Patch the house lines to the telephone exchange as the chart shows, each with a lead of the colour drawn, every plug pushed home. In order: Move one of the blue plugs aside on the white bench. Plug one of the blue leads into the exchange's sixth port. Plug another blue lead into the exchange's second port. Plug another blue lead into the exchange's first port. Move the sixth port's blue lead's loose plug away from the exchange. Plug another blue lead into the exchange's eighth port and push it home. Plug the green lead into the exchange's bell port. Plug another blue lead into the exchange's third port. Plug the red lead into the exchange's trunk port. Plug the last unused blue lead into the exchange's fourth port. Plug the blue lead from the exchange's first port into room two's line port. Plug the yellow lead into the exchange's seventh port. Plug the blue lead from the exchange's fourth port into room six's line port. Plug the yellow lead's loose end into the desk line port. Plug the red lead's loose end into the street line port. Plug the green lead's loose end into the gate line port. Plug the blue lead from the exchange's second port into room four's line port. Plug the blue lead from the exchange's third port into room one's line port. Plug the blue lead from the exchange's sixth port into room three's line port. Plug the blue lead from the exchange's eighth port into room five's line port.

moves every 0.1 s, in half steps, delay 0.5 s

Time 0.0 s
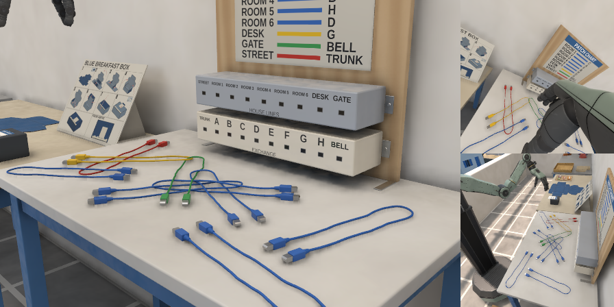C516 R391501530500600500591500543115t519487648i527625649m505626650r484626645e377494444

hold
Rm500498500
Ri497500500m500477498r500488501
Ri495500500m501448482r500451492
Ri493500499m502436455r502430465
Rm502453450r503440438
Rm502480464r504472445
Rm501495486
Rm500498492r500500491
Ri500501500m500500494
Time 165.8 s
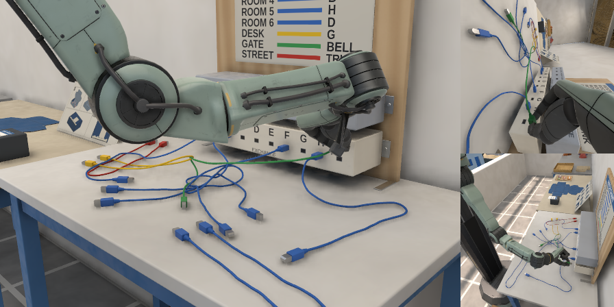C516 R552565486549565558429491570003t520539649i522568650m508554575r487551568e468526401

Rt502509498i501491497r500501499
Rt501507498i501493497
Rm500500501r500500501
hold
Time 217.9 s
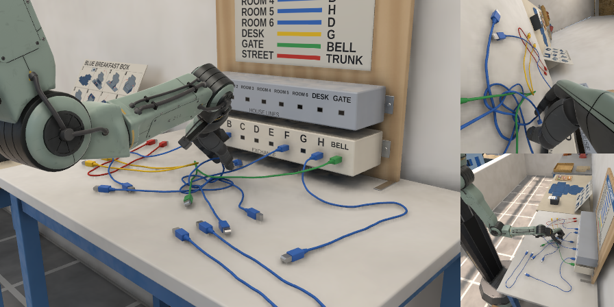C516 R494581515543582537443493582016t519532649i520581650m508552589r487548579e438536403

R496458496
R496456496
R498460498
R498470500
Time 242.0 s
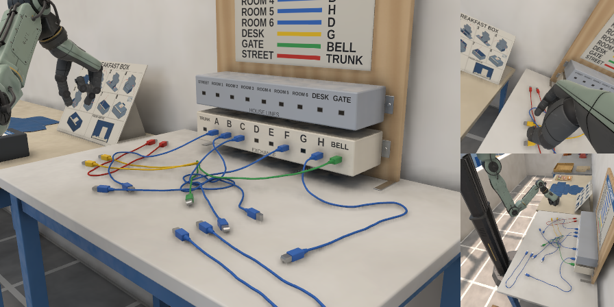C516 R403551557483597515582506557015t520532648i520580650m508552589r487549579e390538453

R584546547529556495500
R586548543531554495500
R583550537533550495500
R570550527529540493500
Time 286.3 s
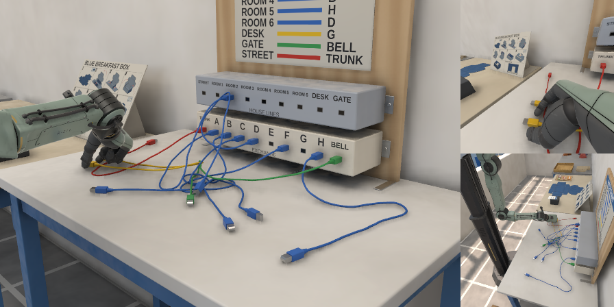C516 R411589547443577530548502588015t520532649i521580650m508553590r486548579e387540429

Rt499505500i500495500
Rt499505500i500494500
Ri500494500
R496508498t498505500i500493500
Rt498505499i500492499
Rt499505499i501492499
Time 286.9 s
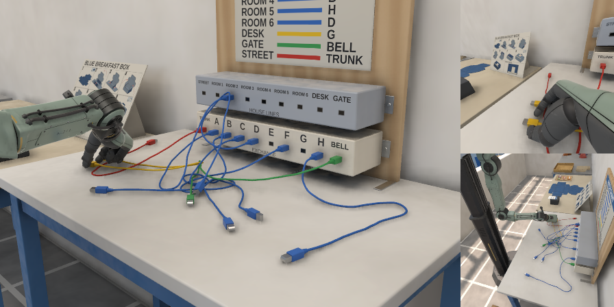C516 R411589548443577530548501588011t521535649i521578650m508553590r486548579e387540429

Rt499501499i501495499
Rt499506498i501492497m500500499r500500499
Rt500512496i502487495m500499496r500500497
Rt500517495i502483494r500500496
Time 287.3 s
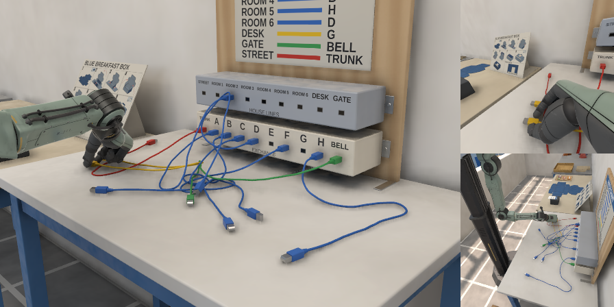C516 R411589548443576530548501588004t521540649i521572651m508553590r486548579e387540429

Rm500500496
Ri502485495m500500496r500500497
Rm500500496r500500497
hold
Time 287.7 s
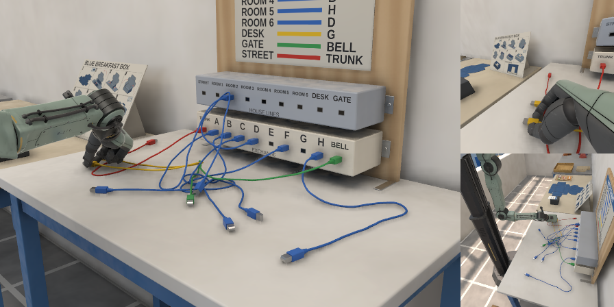C516 R411589547443577530548501588002t521540648i522570650m508552589r486548578e387540429

R500504500m500500496r500501497
R500486500500500500500
R502462500t500515495m500500496r500501497
R504446498500502500500t500511497i502489497m500500497r500501497
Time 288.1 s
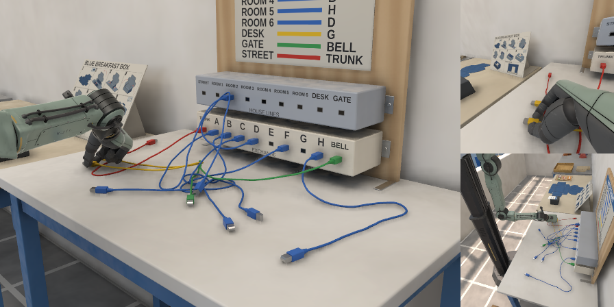C516 R411589547443577530548501588001t521541649i521569650m508552584r486548574e387540429

R508444497498504500500t500509497i501491497m500501497
R513444493498508500500t501511497i502489496r500501498
R521444490496512500500t501512496i502487495m500502498r500502499
R534436483492520501500t501514496i502486495
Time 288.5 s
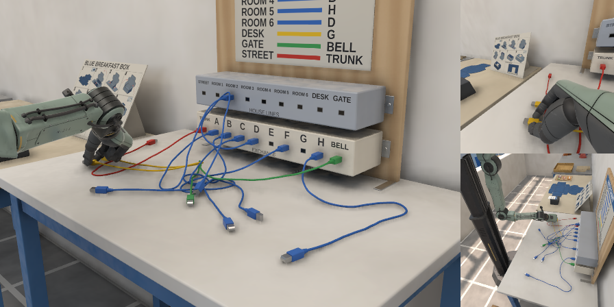C516 R411587547443576530548501588001t520541648i521569650m508552580r486549571e387540429

R549426477488528501500t502516495i503484495
R563418470488536501500
R572414467488540503500
R578416466486542503500
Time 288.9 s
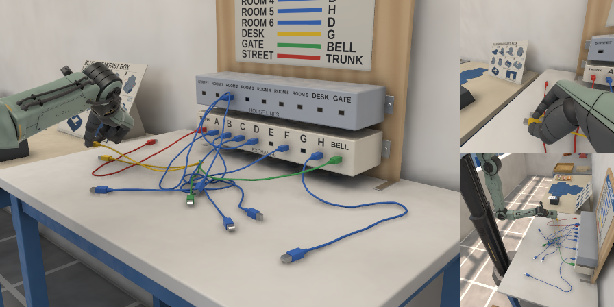C516 R414574546445577532553502585002t520541648i521570650m508553576r486551568e386540428

R586422465486544503500
R592434463488546501500
R596444464490548499500
R601456460492548499500
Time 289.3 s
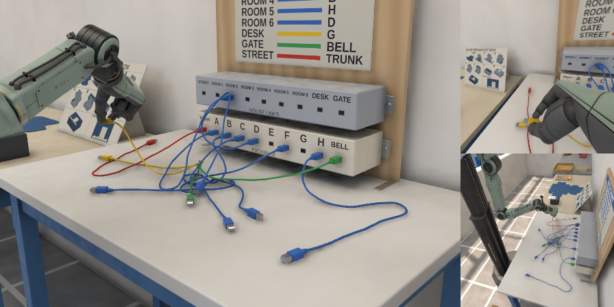C516 R426558541453579538571509570002t520541648i522570651m509555575r486552568e386540429

R607466459494548497500
R609478459496548496500
R607488457499550494500
R607498455499550492500
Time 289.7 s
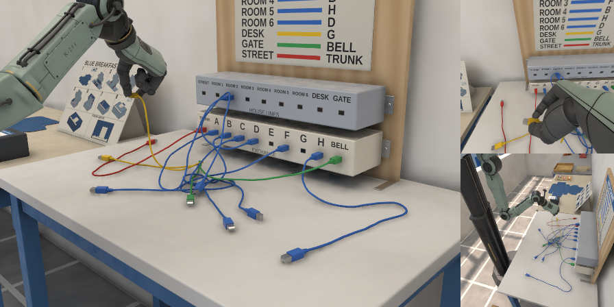C516 R448540533468583546592515536002t520541648i522570651m509555575r486552568e394540438

R607506453499548492500
R605516455501546490500
R603526454503544488500
R601536456503544486500
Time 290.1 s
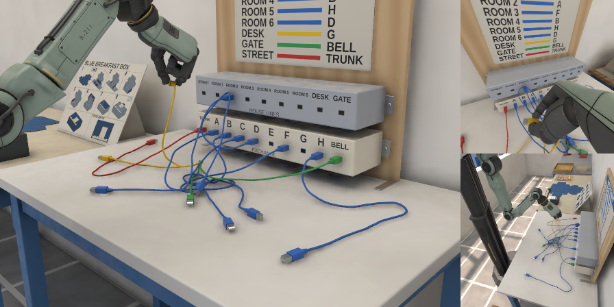C516 R470535525485584552599515505002t520541648i522570651m509555575r486552568e399539443

R599544458506544484500
R597552460506540484500t503515495
R593558459504538484500
R586558465504536484500
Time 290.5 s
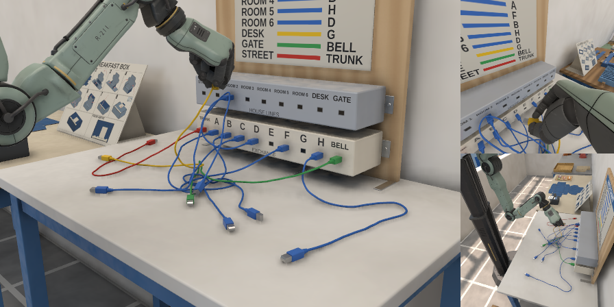C516 R497538514512583554594509466002t520541648i522570651m509555575r486552568e404538445

R575556472503532486500
R554558485501526488500
R532558501501518492500
R512558517
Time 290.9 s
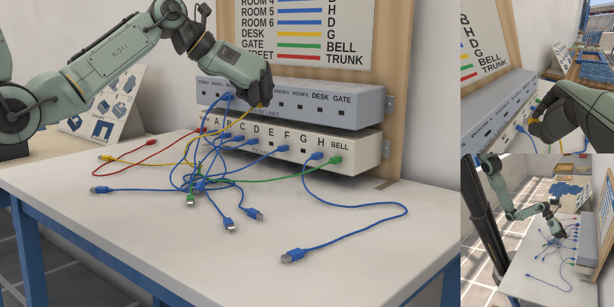C516 R517547506533579552582503443002t521541648i522570651m509555575r486552568e406538446

R499558526500502498500
R495552526
R494542521
R497524512t501513496i501486495
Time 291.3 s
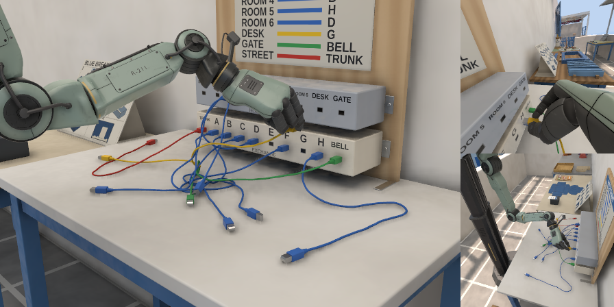C516 R532559501550574545568498427002t522541648i522570651m509555575r486552568e410537448

Rt501508498i500491497r500500499
R500500500500500500500t501506499i501493498
Rm500500501r500499500
Rt501507498m500499501
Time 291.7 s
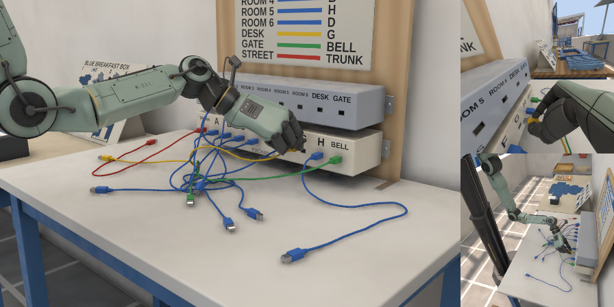C516 R533571506552573544566497425002t522541648i522570651m509555575r486552568e412536450

R500502500t500508498
R500504500498500502500
R502504502
R505502507
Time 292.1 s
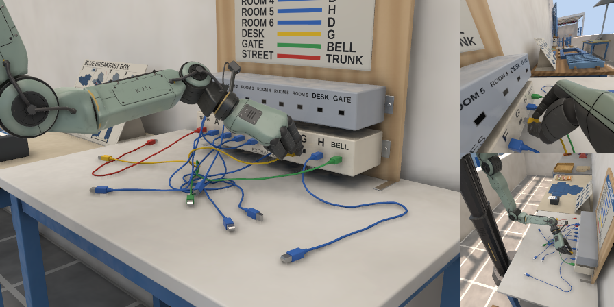C516 R532573507552573544566497425003t522540649i521570651m509555575r486552567e412536451

R507502507
R507500507
R507500507
R507498509
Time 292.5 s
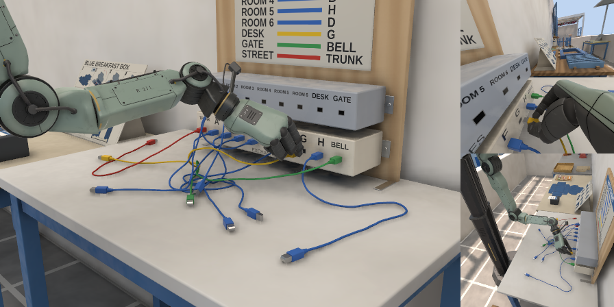C516 R533573508552574543566497425002t522541649i522570651m509554576r486551567e412536451

R505498507
R504500504i501491497r500500501
Rt501510497i501490496
Rt502511497i502488496r500501500
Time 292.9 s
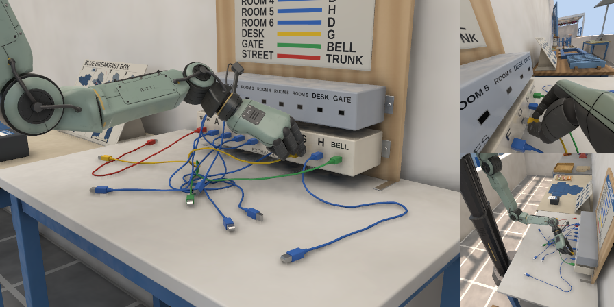C516 R534574509552574543566497425002t522541649i522570651m509554576r486551567e414535453

R502502504t502513496i502487496
Rt502515495i503485495
R502500504500502500500t503526490i505474489m500500501r500499501
R503500508500504500500t505538482i508462480
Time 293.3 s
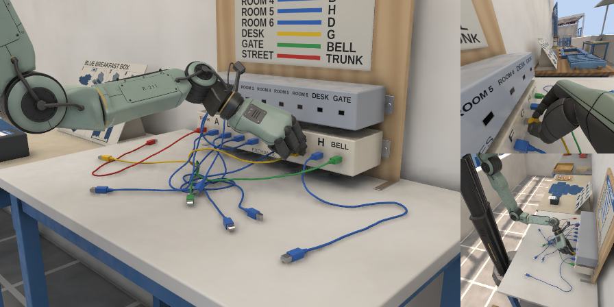C516 R535573510552574543566497425002t521541649i521570651m509554576r486551568e415535453

R503502510500504500500i508461480
R505502511500504500500m500500499r500500499
R505502511500506500500r500501499
R507502515500506500500t505536483
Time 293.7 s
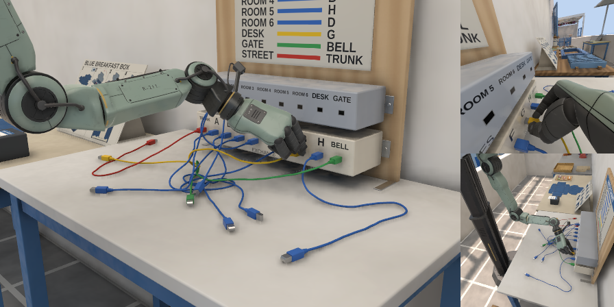C516 R535574510552574543566497425001t521542648i522570651m509554576r486552568e415535453

R510502519500504500500
R514504522502504500500
R514504522
R510506521500500500500
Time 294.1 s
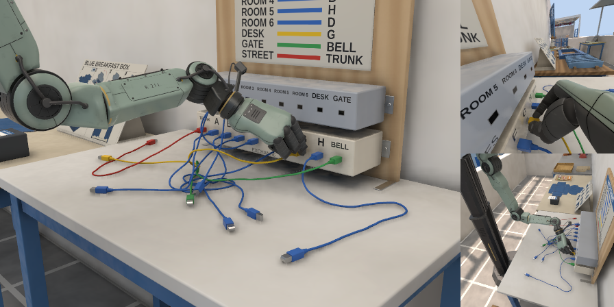C516 R535574511554574540563497422000t521543648i521570650m509554576r486551568e416534456

R507506511500496500500t505535483i508460479
R504502500502490500500
R504502500
R504502502500496500500
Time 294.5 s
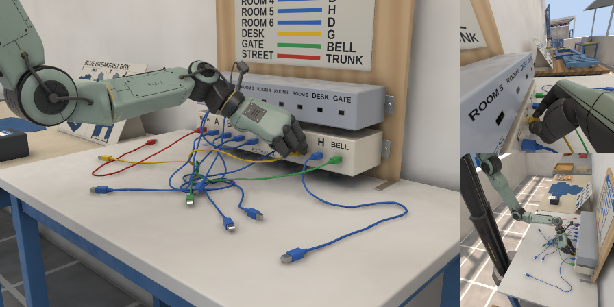C516 R536574512555574538560497420000t520544648i521571651m509554576r486552568e418533458

hold
R504502502
Rt504534485i507462481
R502502502t502517494i503481493
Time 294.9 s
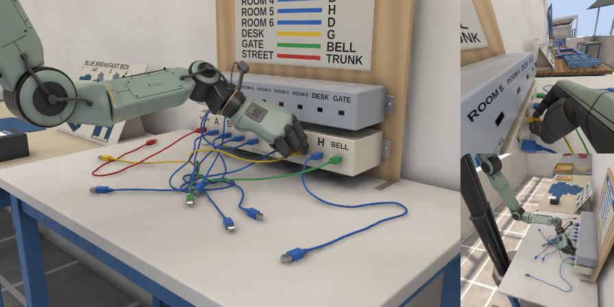C516 R536574512554574540562497422000t520544647i521571651m509554576r486552568e418533457

R500500502500500500500t500500499i499500500
R500500500t500500499i500501500
Rt500500499
R498500500t500501500i500500499
Rt500499500i500501500
